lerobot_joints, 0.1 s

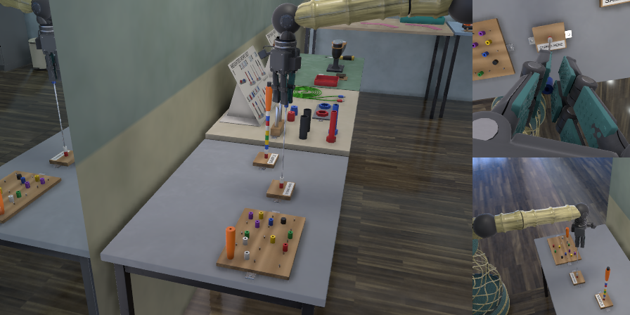R joints 127 25 43 68 -48 -80 35, 916 -240 316, 0 0 -100, -18 -98 0, 12. Torso joints 548. Camera 319 962 744, 48 -76 -43, -84 -54 1
{"j1.pos": 126.7, "j2.pos": 24.8, "j3.pos": 42.9, "j4.pos": 68.0, "j5.pos": -47.9, "j6.pos": -79.6, "j7.pos": 35.3, "grip.pos": 11, "t1.pos": 547.8}

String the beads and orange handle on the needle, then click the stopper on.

{"j1.pos": 126.1, "j2.pos": 25.0, "j3.pos": 43.0, "j4.pos": 68.5, "j5.pos": -48.4, "j6.pos": -78.8, "j7.pos": 35.7, "grip.pos": 20, "t1.pos": 547.9}
